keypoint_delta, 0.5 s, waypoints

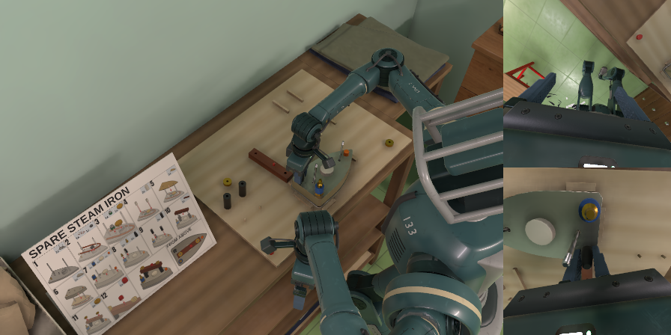R 142 1287 959, 0 100 1, -50 1 -87, 21. L 117 1096 542, 0 100 0, 30 0 95, 110. Base. Camera 1361, 0 79 61, 100 0 0

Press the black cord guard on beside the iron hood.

R500498500490500482510500518 L500499500 B500500500
